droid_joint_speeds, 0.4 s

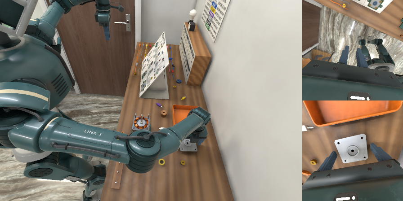R joints 81 33 -100 54 -88 73 -47, 595 -290 28, 1 0 -100, 94 -35 1, 104. L joints 122 68 -94 116 -68 107 35, 360 299 324, 1 -1 -100, -27 -96 0, 23. Torso joints 440. Base. Camera 253 -538 687, 30 62 -72, 93 -37 7

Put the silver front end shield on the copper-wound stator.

[-0.03, -0.01, 0.00, -0.03, 0.00, -0.02, -0.02, 0.35, 0.00, 0.00, 0.00, 0.00, 0.00, 0.00, 0.00, 0.79, 0.000, 0.000, 0.000, 0.000]
